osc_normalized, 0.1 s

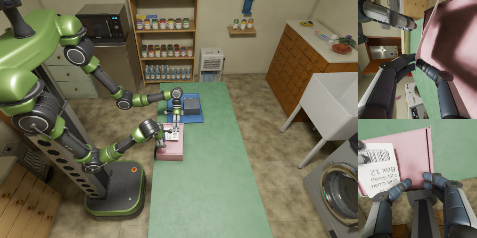R 490 -60 974, 19 -1 -98, -12 -99 -2, 22, tips 0 -20 146, 12 18 146, -12 19 146. L 566 32 974, -6 -95 -31, 2 31 -95, 0, tips 0 5 145, 12 -8 146, -12 -8 146. Base. Camera 577 -684 1870, 1 67 -74, 100 -2 -1

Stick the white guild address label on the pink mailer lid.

[-0.004, 0.088, -0.018, -0.007, 0.034, 0.016, 0.65, 0.000, 0.000, 0.000, 0.000, 0.000, 0.000, 0.000, 0.000, 0.000, 0.003, 0.000, -0.034, 0.090, -0.008, 0.007, 1.00, 0.000, 0.000, 0.000, 0.000, 0.000, 0.000, 0.000, 0.000, 0.000, 0.000, 0.000, 0.000]
